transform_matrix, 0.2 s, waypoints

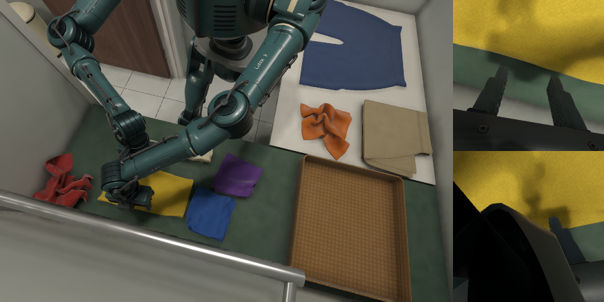R 511 -17 845, 26 6 -96, 35 -94 4, 48. L 623 41 845, 20 5 -98, -36 93 -2, 47. Base. Camera 571 289 1530, -33 -13 -93, -48 88 5
right matrix: 0.901 0.351 0.256 0.511 0.349 -0.936 0.057 -0.017 0.260 0.038 -0.965 0.845; gripper: 0.048
left matrix: -0.911 -0.361 0.198 0.623 -0.357 0.932 0.054 0.041 -0.204 -0.021 -0.979 0.845; gripper: 0.047
base: 0.000 0.000 0.000

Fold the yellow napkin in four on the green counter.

right matrix: 0.916 0.303 0.263 0.508 0.292 -0.953 0.079 -0.010 0.275 0.005 -0.961 0.844
left matrix: -0.930 -0.308 0.198 0.626 -0.301 0.951 0.065 0.030 -0.209 0.001 -0.978 0.843
